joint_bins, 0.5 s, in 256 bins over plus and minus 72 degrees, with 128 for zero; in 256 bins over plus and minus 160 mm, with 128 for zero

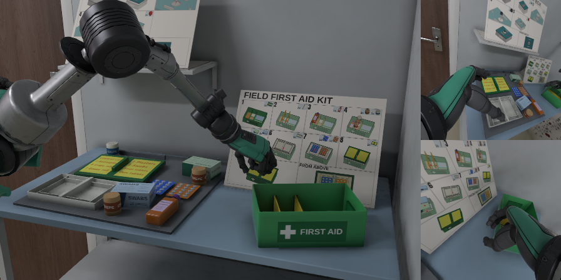R joints 23 133 -45 108 72 -33 122, 421 -654 117, 41 1 -91, 5 -100 1, 28, tips 15 25 124, 24 68 126, 7 69 125, -10 40 66, -21 39 60. L joints 55 40 -15 133 75 -75 72, 439 34 290, -10 -83 -55, -98 17 -7, 96, tips 15 12 123, 21 -106 124, 4 -106 125, -13 -107 122, -28 -104 102. Torso joints 168. Base. Camera -598 -711 507, 94 16 -29, 16 -99 -1

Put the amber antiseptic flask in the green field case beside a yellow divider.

123 124 147 141 159 102 127 74 128 128 128 128 128 128 128 128 128 128 128 128 128 128 128 129 128 128 128 128 128 128 255 128 128 128 128 128 128 128 128 128 128 128 128 128 128 128 127 128 128 128
